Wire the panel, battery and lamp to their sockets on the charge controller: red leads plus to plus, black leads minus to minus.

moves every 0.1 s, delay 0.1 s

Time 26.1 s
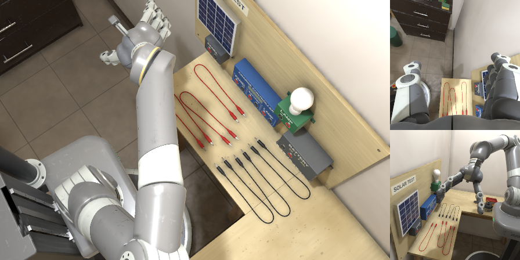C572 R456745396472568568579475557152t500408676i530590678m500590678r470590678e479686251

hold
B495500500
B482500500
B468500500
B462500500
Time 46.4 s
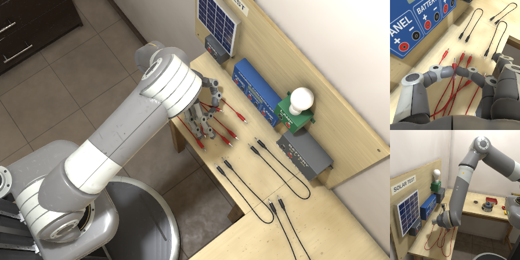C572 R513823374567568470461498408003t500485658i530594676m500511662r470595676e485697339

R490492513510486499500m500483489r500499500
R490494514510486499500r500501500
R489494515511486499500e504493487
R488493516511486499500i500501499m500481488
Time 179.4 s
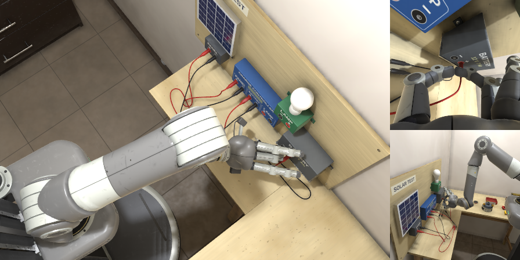C572 R560816333593537504534419453000t500488658i530616664m500508660r470614666e497693311

R502499501m500497499r500499501e501500497
Ri500497502
Ri500499501r500499500
R500500500t500501499r500502498
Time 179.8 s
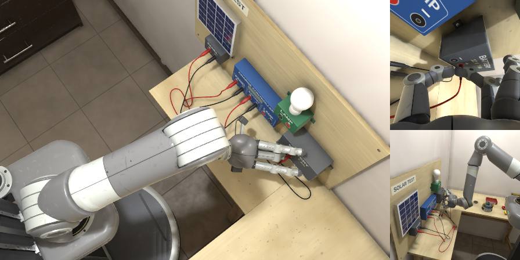C572 R561816334593537504534419453000t500488658i530611667m500508660r470613667e497693310

Rm500498498r500502499
R499500499r500499500
R491496496t500498499i500503498m500502499r500500499
R484492492502501501500t500492500i500510493m500509500r500507494
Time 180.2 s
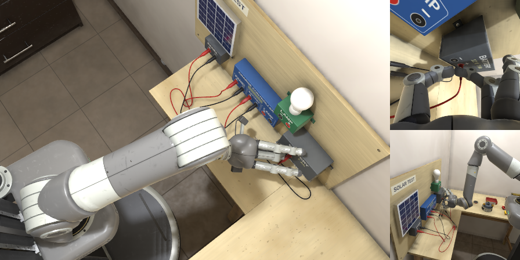C572 R560816334593537504534419453000t500488658i530611668m500508660r470613666e497693310

R484490492507503504500t500488501i500513490m500514500r500512491
R487490494512505507500t500490501i500510492m500512501
R488490495514506508500r500505496
R489490494515505508500t500498499
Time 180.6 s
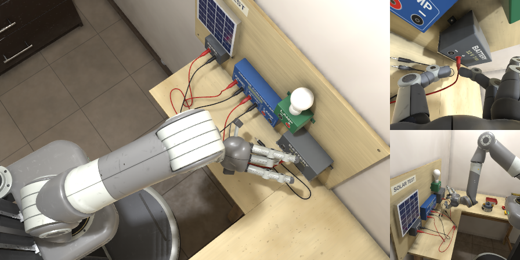C572 R554812331591542504537426443018t500478658i530623659m500520660r470622659e494687307

R490489495515505508500i500501499m500500501
R491488494514505509500m500499500r500501499
R491487495514505508500t500500501m500499500
R491487495514505508500
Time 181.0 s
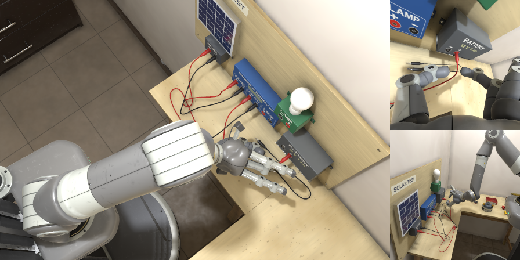C572 R549807329585551507539446425022t500476657i530624657m500522661r470624657e488676298

R493487495515505508500e482480475
R494488496514505508500e482482476
R495490496512504507500
R496492498509503506500
